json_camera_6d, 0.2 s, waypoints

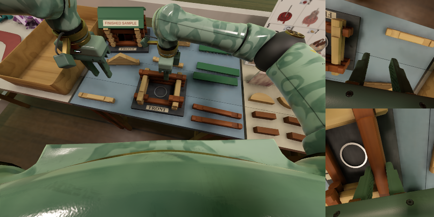R 18 -148 499, 1 39 92, 16 -91 38, 23. L -208 -122 387, 0 39 92, -99 -15 6, 37. Base. Camera 1324, 0 -39 -92
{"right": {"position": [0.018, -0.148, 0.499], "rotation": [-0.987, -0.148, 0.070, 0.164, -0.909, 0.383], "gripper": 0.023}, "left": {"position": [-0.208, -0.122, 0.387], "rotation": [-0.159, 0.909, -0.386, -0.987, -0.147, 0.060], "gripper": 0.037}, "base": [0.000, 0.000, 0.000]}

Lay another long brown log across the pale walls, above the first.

{"right": {"position": [0.018, -0.148, 0.500], "rotation": [-0.987, -0.148, 0.070, 0.164, -0.909, 0.383], "gripper": 0.036}, "left": {"position": [-0.208, -0.122, 0.387], "rotation": [-0.159, 0.909, -0.387, -0.987, -0.147, 0.060], "gripper": 0.037}, "base": [0.000, 0.000, 0.000]}
